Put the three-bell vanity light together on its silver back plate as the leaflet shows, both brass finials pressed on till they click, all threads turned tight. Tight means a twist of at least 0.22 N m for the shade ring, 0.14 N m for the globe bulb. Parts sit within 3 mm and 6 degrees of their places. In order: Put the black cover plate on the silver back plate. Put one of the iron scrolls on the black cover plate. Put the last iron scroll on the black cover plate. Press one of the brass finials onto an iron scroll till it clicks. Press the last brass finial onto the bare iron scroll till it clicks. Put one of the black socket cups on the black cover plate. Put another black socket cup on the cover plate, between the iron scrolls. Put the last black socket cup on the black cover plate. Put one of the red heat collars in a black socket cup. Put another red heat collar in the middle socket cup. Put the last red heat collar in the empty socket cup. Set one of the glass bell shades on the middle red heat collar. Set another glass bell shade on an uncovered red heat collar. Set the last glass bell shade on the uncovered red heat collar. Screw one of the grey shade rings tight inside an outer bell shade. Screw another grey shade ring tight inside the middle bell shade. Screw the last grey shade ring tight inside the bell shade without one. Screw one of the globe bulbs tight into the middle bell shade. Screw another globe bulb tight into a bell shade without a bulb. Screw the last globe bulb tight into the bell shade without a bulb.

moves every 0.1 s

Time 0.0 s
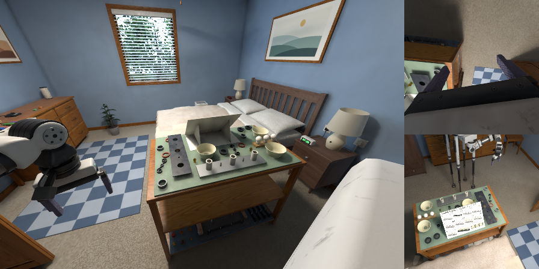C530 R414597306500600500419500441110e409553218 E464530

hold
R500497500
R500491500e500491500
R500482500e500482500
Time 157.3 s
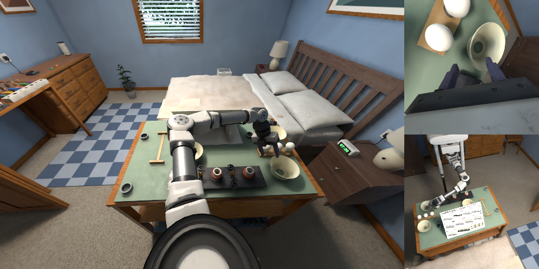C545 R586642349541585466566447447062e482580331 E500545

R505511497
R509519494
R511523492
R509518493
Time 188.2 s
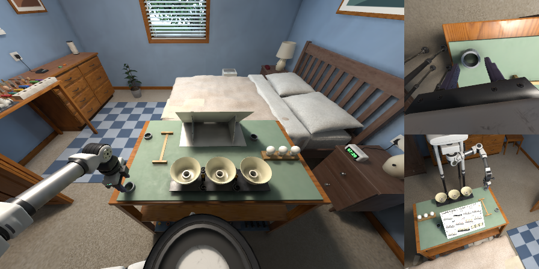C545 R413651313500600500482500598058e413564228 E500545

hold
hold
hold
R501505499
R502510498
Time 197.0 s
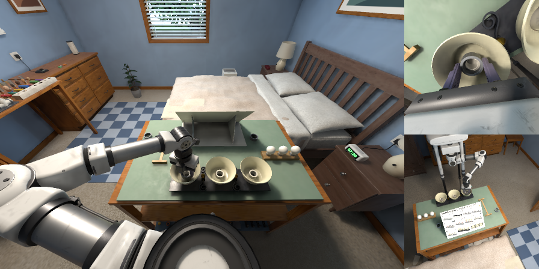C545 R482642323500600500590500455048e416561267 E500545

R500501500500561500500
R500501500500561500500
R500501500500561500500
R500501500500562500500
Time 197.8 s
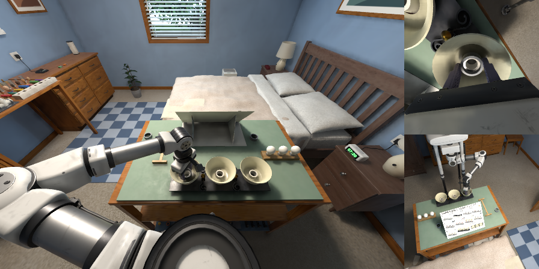C545 R482643323500600500442500418048e415563266 E500545

R499501500500562500500e499505499
R499501500500562500500
R499501500500561500500
R499501500500561500500
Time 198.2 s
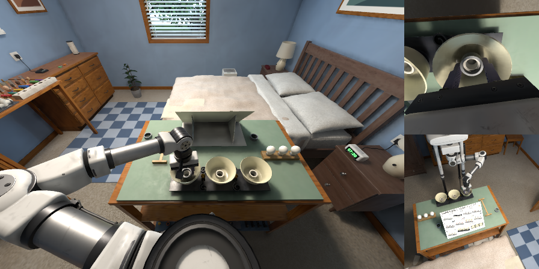C545 R482642323500600500400500491048e415564266 E500545

R499501500500561500500
R499501500500558500500
R500501500500538500500
hold
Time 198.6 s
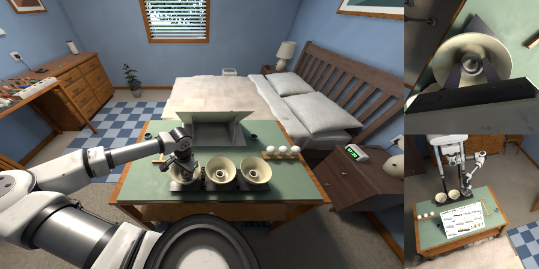C545 R482643323500600500420500561048e415564266 E500545

R500501500
R500501500500500500500
R500501500500500500510
hold
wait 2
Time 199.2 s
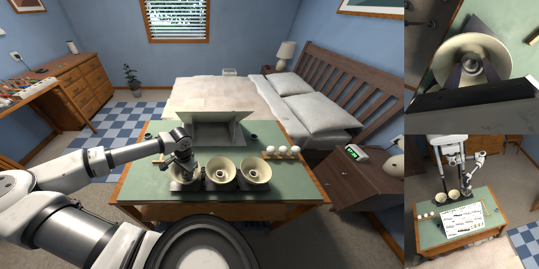C545 R482643323500600500422500562055e415564266 E500545

hold
hold
R500500500500496500500
R500500500500477500500
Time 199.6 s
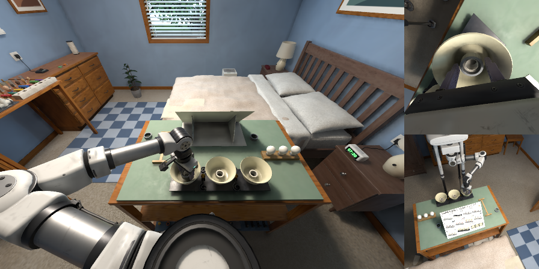C545 R482643323500600500422500562058e415564266 E500545

R500500501500455500500
R500500501500443500500e500501501
R500500501500440500500
R500500500500439500500
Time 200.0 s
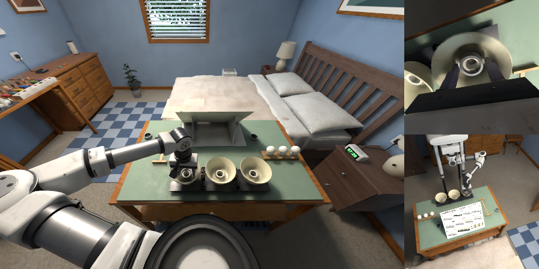C545 R482643323500600500400500495058e415565266 E500545

R500500500500439500500
R501500500500440500500
R500500500500440500500
R500500500500440500500
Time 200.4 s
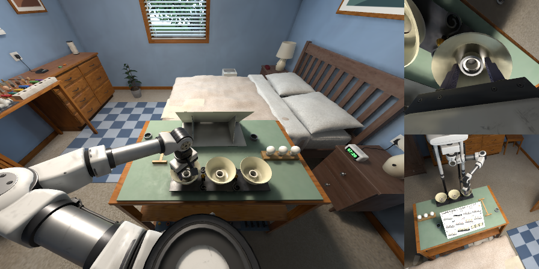C545 R482643323500600500438500421058e415563266 E500545

R500500500500440500500e499502499
R500500500500440500500
R500500500500440500500
R500500500500440500500
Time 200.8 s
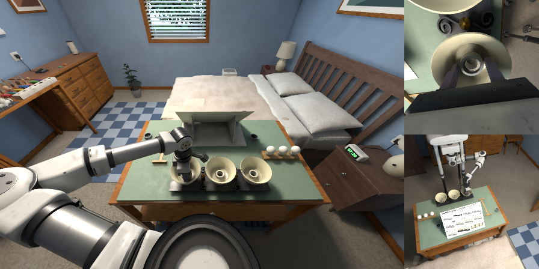C545 R482643323500600500518500402058e415563266 E500545

R500500500500440500500
R500500500500440500500
R500500500500440500500
R500500500500439500500e500501500
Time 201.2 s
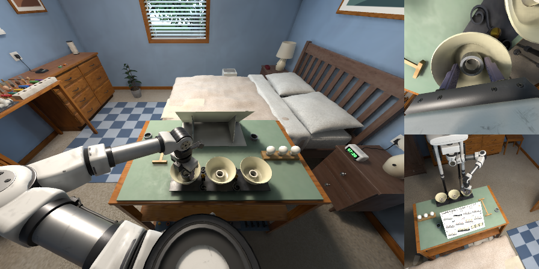C545 R482643323500600500585500448058e416561267 E500545

R500500500500439500500
R500500500500440500500
R500500500500440501500
R500500500500440501500
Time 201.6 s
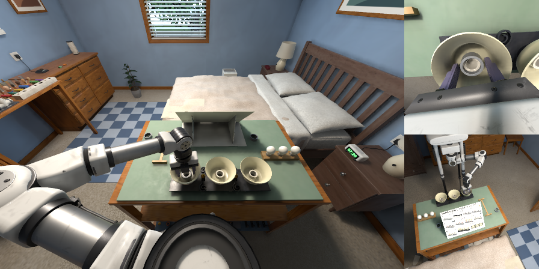C545 R482643323500600500595500530058e416561267 E500545

R500500500500444500500
R500500500500463500500
hold
hold
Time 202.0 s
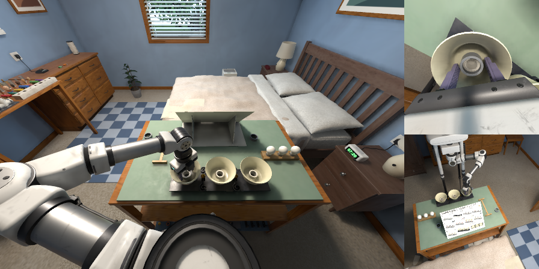C545 R482643323500600500566500575058e416560267 E500545

hold
R500500500500500500460
R500500500500500500460
R500500500500500500460
R500500500500500500460
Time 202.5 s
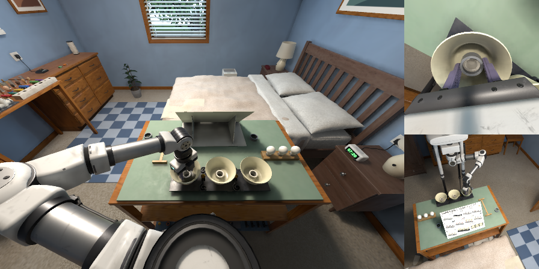C545 R482643323500600500567500575048e416560267 E500545

R500500500500500500490
R500500500500500500490
R500500500500513500490
R500500500500535500500
R500500500500553500500e498507499
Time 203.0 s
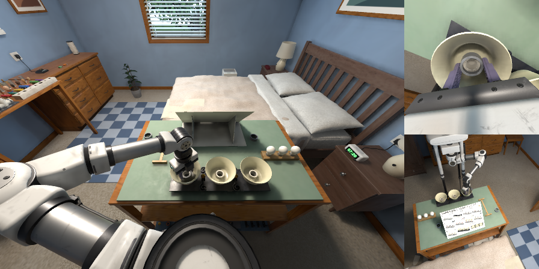C545 R482643323500600500581500559048e416560267 E500545

R500500500500559499500
R500500500500560499500
R500500500500560500500
R500500500500561500500
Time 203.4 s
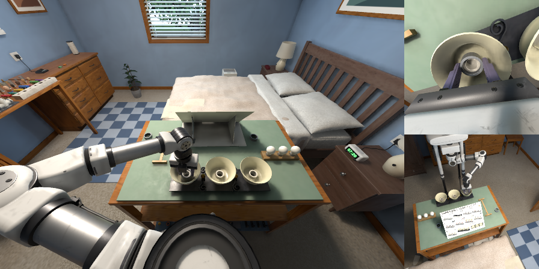C545 R482643323500600500598500480048e416562267 E500545

R500500500500561499500
R499500500500560499500
R499501500500560499500
R499501500500560500500
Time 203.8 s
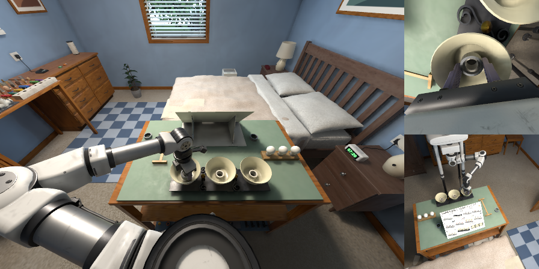C545 R482643323500600500549500413048e415563266 E500545

R499501500500560500500
R499501500500560500500
R499501500500561500500
R499501500500561500500e499504499
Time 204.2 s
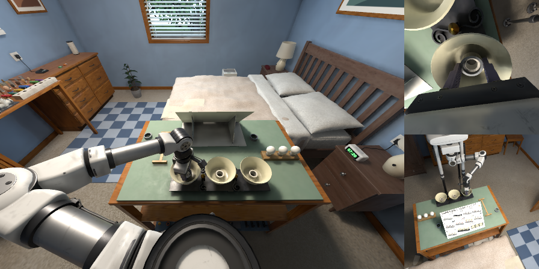C545 R482644323500600500467500406047e415563266 E500545

R499501500500560500500
R499501500500552500500
R499501501500537500500
R499501501500525500500
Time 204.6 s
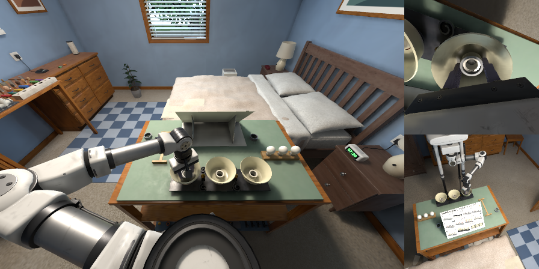C545 R482643323500600500413500450047e415564266 E500545

R499501501500520500500
R499501501500520500500
R500501501500520500500
R500501501500528500500
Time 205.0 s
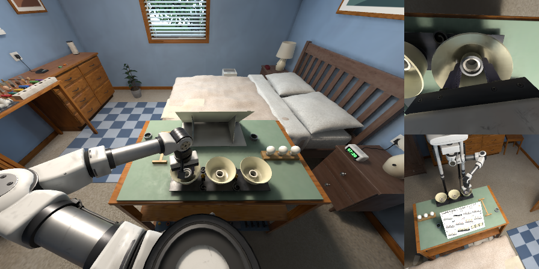C545 R482643323500600500403500477047e415564266 E500545

R500501501501543500500
R499501501501555500500
R499501501500560500500
R500501501500548500500
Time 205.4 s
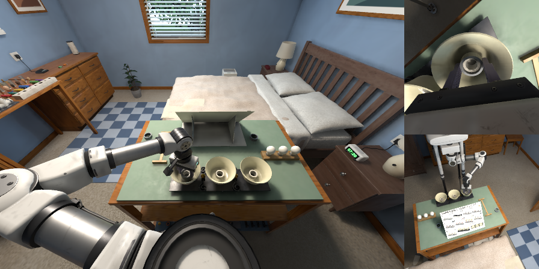C545 R482643323500600500410500545047e415564266 E500545

R500501501500525500500
hold
hold
R500500500500500500500
hold
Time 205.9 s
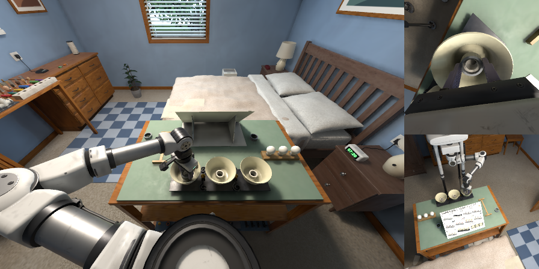C545 R482643323500600500423500564047e415564266 E500545

hold
hold
R500500500500500500511
hold
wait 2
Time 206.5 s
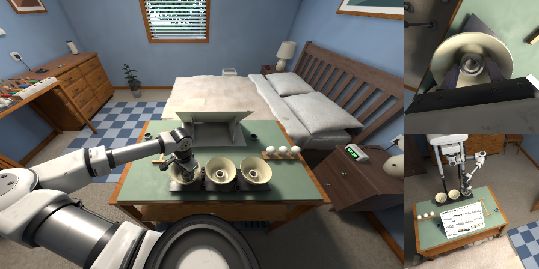C545 R482643323500600500423500564058e415564266 E500545

R500500500500498500500
R500500500500480500500
R500501501500458500500
R500501501500444500500
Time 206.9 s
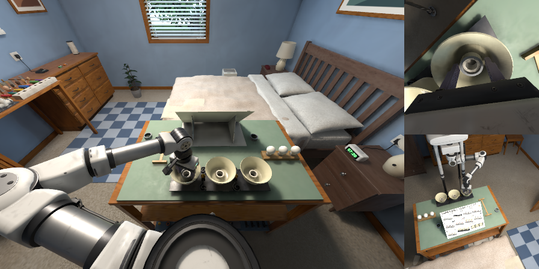C545 R482644323500600500408500540058e415564266 E500545

R500500500500441500500
R500500500500440500500
R500500500500440500500e500502500
R500500500500440500500
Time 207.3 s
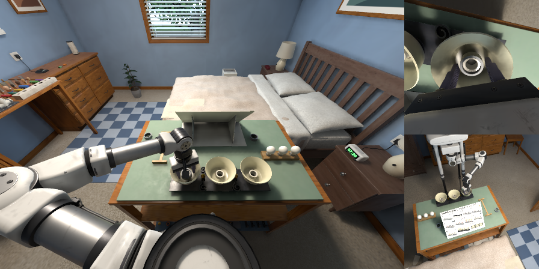C545 R482644323500600500414500449058e415563267 E500545

R500500500500440500500
R500500500500440500500
R500500500500440500500
R500500500500440500500
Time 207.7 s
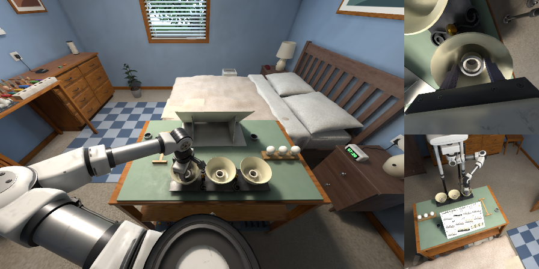C545 R482644323500600500481500402058e416562266 E500545

R500500500500440500500
R500500500500440500500
R500500500500440500500e500500500
R500500500500440500500
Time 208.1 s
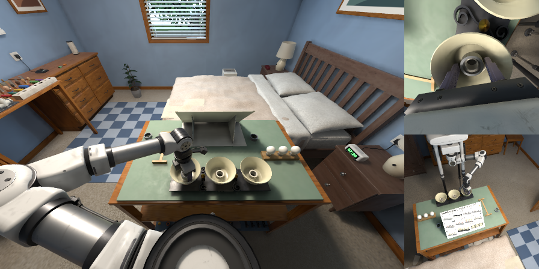C545 R482644323500600500560500420058e416561267 E500545

R500500500500441500500
R500500500500441500500
R500500500500440500500
R500500500500440500500
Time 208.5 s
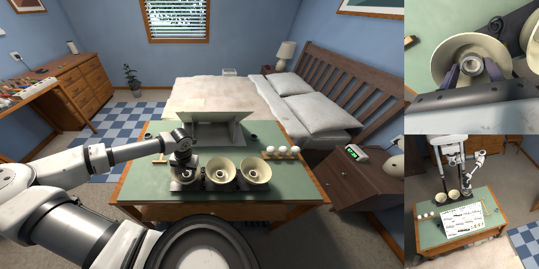C545 R482644323500600500600500492058e416560267 E500545

R500500500500440500500e500500500
R500500500500440500500
R500500500500441500500
R500500500500459500500
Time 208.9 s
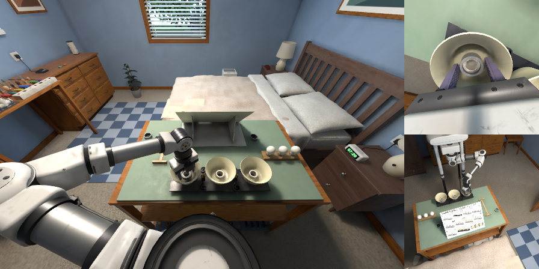C545 R482644323500600500574500567058e416560267 E500545

R500500500500482500500
hold
hold
R500500500500500500460
R500500500500500500460
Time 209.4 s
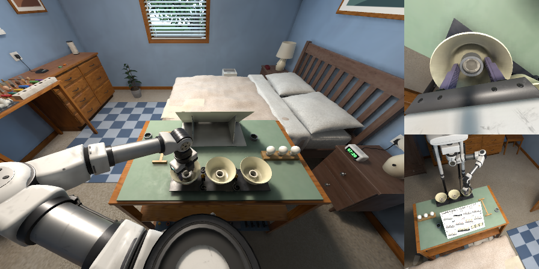C545 R482644323500600500569500573058e416559267 E500545

R500500500500500500460
R500500500500500500460
R500500500500500500490
R500500500500500500490
R500500500500502500490
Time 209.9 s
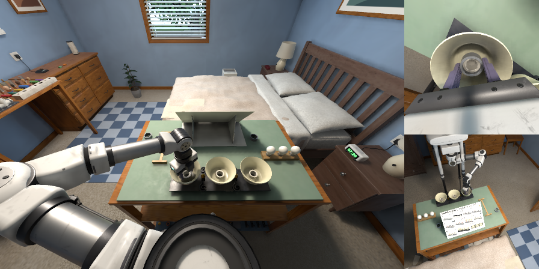C545 R482644323500600500569500573047e416559267 E500545

R500500500500519500500
R500500500500541500500
R500500500500556500500
R500500500500559500500
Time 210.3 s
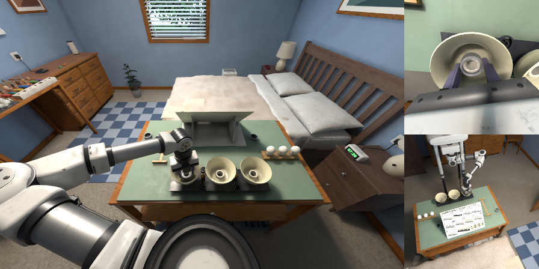C545 R482644323500600500597500523047e416560267 E500545

R500500500500560500500
R500500500500560500500
R500500500500560500500e499506500
R500500500500560500500
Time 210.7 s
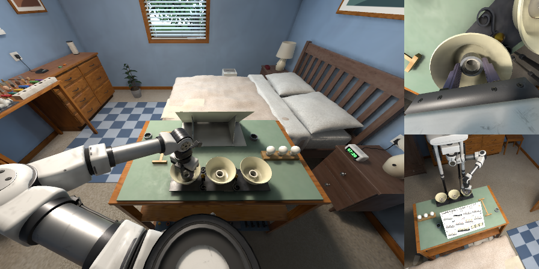C545 R482644323500600500588500452047e416561267 E500545

R499500500500560500500
R499500500500560500500
R499500500500560500500
R499500500500560500500
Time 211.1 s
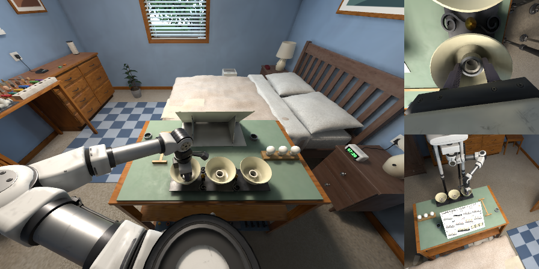C545 R482644323500600500512500401047e416562267 E500545

R499500500500560500500
R499500500500560500500
R499500500500560500500
R499500501500560500500
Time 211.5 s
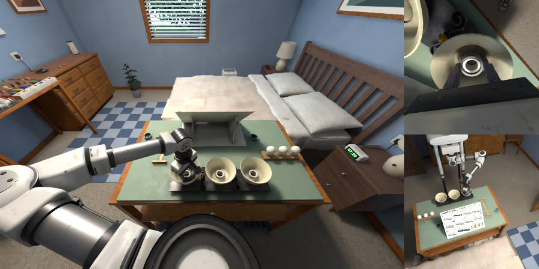C545 R482644323500600500434500425047e416562267 E500545

R499500501500560499500
R499500501500560499500
R499500501500560499500
R500500501500560499500
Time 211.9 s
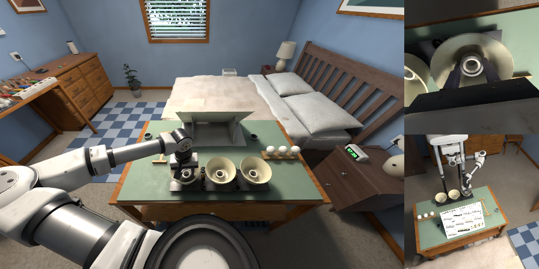C545 R482644323500600500400500500047e415563267 E500545

R500500501500559499500e499505499
R500500501500558499500
R500500501500541499500
R500500501500519499500
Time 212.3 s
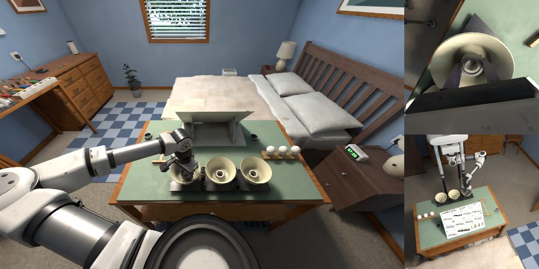C545 R482644323499600500422500562047e415564267 E500545

hold
hold
R500500501500499499511
hold
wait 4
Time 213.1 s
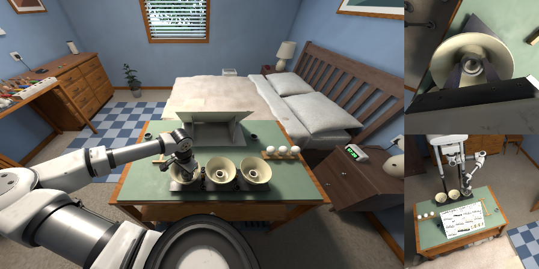C545 R482644323500600500423500563047e415564267 E500545

hold
hold
R501500500500498500500
R501500500500481500500
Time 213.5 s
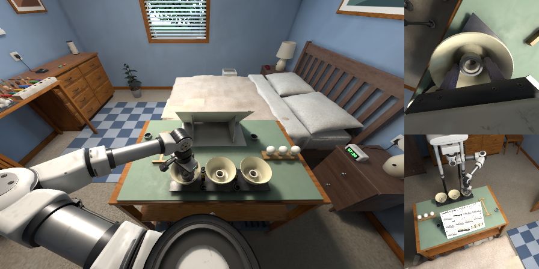C545 R482644323500600500421500561058e415564266 E500545

R500500500500459500500
R500500500500445500500
R500500499500442500500
R500500499500441500500e500502500
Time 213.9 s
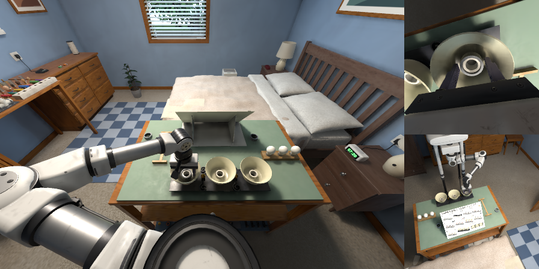C545 R482644323500600500400500490058e415563267 E500545

R500500500500441500500
R500500500500441500500
R500500500500441500500
R500500500500441500500
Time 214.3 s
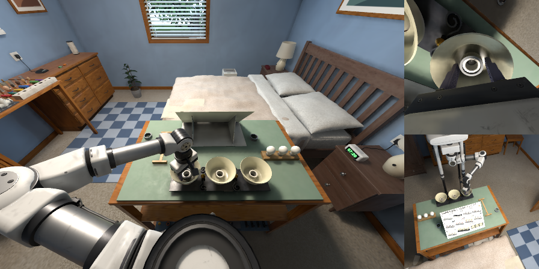C545 R482644323500600500440500420058e415563267 E500545

R500500500500441500500
R500500500500441500500
R500500500500440500500
R500500500500441500500
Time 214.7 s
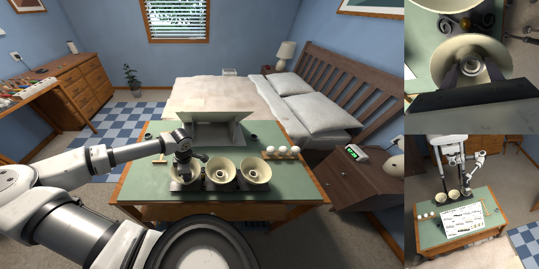C545 R482644323500600500520500402058e416562267 E500545

R500500500500441500500e499503499
R500500500500441500500
R500500500500441500500
R499500500500441500500
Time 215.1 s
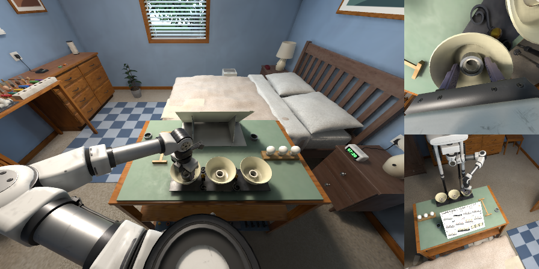C545 R482644323500600500585500448058e416562267 E500545

R500500500500441500500
R500500500500441500500
R500500500500441500500
R500500500500441500500e500499499
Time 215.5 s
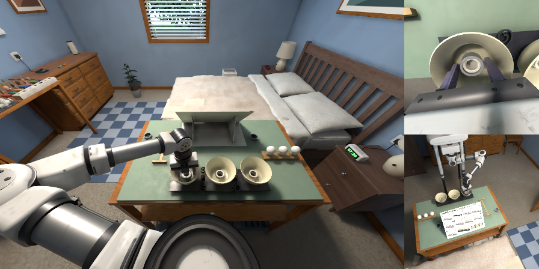C545 R482644323500600500596500528058e416561267 E500545

R500500500500442501500
R500500500500459501500
R500500500500482500500
hold
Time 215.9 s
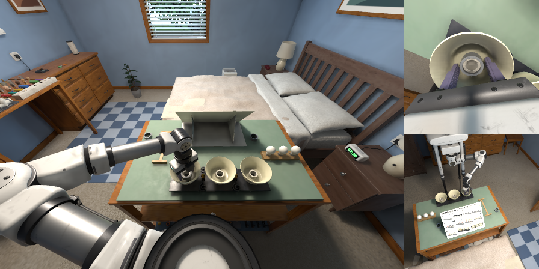C545 R482644323500600500573500568058e416560267 E500545

R500500500500500500500
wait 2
R500500500500500500460
R500500500500500500460
R500500500500500500460
